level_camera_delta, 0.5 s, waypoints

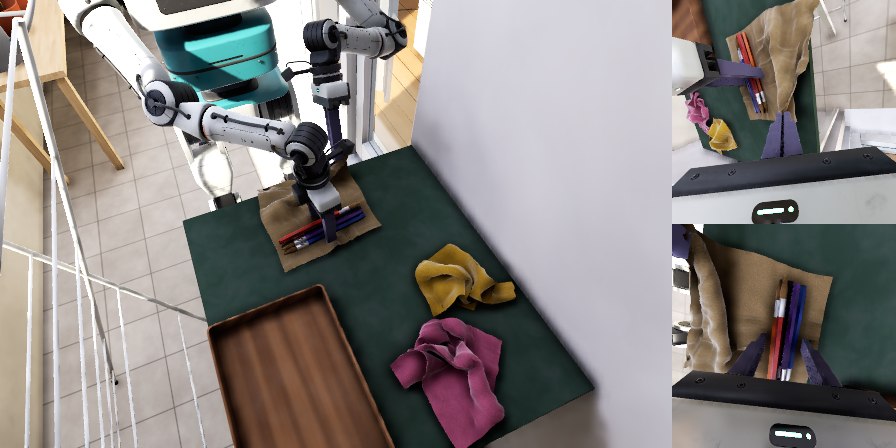R -54 766 535, 5 100 2, 49 -1 -87, 65. L -19 701 694, 11 86 -49, -33 50 80, 2. Base. Camera 784, -3 82 57, 100 3 0

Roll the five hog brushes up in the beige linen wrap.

R500503500500500500497 L500500500500500500501 B500500500
